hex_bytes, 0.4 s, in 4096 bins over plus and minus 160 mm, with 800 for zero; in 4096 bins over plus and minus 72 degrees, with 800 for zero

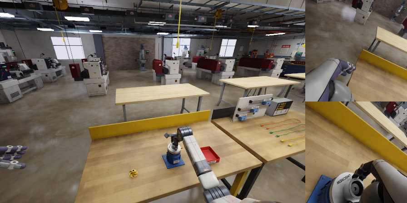R 160 632 649, 0 100 0, -10 0 99, 46, tips 15 16 125, 24 77 126, 7 78 125, -10 40 63, -21 39 59. L -441 329 285, 61 58 53, 72 -14 -68, 96, tips 15 12 123, 21 -106 124, 4 -106 125, -13 -107 122, -28 -104 102. Base. Camera 1642, 0 40 92, 100 0 0

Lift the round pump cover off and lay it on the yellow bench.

7F88087F6804804CE58538008008008008008008008008008027FC821800800800800800800800800800000800800800800800800800800800800800800800800800800800800
